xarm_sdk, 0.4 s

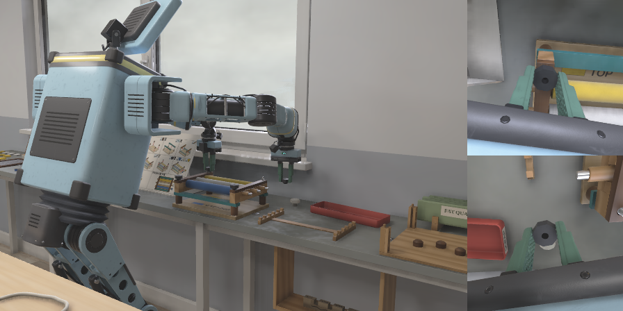R 602 -381 887, 0 -1 -100, -16 99 -1, 29. L 581 -8 893, 1 0 -100, -13 -99 0, 29. Base. Camera -990 -1291 1274, 80 58 -16, 59 -81 1
right.set_servo_cartesian([602.5, -380.6, 887.2, -179.7, -0.1, -170.7])
right.set_gripper_position(221)
left.set_servo_cartesian([580.8, -8.1, 893.3, -179.9, -0.3, -7.7])
left.set_gripper_position(221)
base.move(0.0, 0.0, 0.0)

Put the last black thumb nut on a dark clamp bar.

right.set_servo_cartesian([595.6, -289.7, 917.9, -179.9, -0.5, -143.2])
right.set_gripper_position(3)
left.set_gripper_position(0)
base.move(0.0, -0.1, 0.0)
